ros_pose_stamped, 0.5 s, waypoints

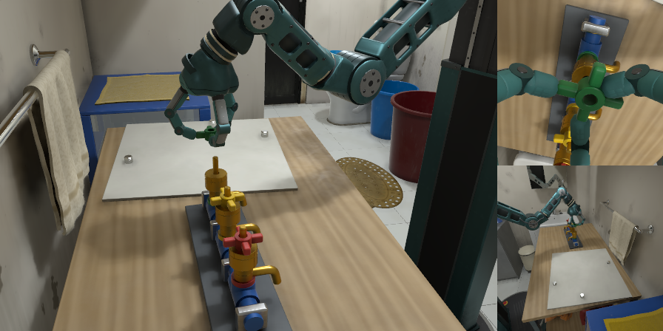R 643 -57 175, 6 -1 -100, -81 59 -6, 39, tips 0 -29 136, 24 14 136, -23 13 136. Base. Camera 968 602 504, -47 -75 -46, -85 53 0
pose: {position: {x: 0.6434, y: -0.0574, z: 0.1751}, orientation: {x: -0.453, y: 0.891, z: -0.019, w: 0.024}}
gripper: {position: 0.0390}
thumb: {thumb_x: 0.0000, thumb_y: -0.0289, thumb_z: 0.1364}
index: {index_x: 0.0241, index_y: 0.0139, index_z: 0.1362}
middle: {middle_x: -0.0231, middle_y: 0.0133, middle_z: 0.1359}
base: {forward: 0.0000, left: 0.0000, turn_left: 0.000}

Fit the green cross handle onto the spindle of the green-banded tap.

pose: {position: {x: 0.6506, y: -0.0327, z: 0.1663}, orientation: {x: -0.470, y: 0.882, z: -0.015, w: 0.027}}
gripper: {position: 0.0239}
thumb: {thumb_x: 0.0000, thumb_y: -0.0248, thumb_z: 0.1344}
index: {index_x: 0.0170, index_y: 0.0069, index_z: 0.1321}
middle: {middle_x: -0.0168, middle_y: 0.0082, middle_z: 0.1324}
